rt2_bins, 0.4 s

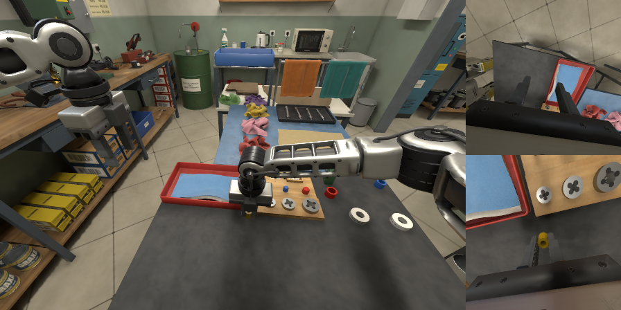R 432 -47 71, 5 -1 -100, -11 -99 0, 19. L 437 253 298, 0 -1 -100, 99 -10 0, 50. Base. Head 0 39. Camera 126 0 543, 78 0 -63, 0 -100 0

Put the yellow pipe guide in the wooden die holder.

0 189 114 128 128 128 128 255 128 128 128 128 128 128 138 128 128 128 128 128
